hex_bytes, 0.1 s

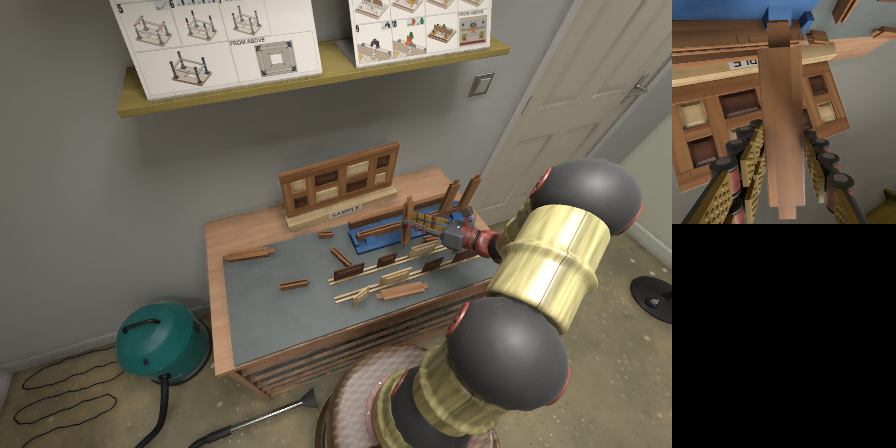R 244 726 578, -74 31 60, -67 -26 -69, 35. Camera 945, 0 79 61, 100 0 0

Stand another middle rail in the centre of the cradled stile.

7DF6F78388EA72E7B0FFF
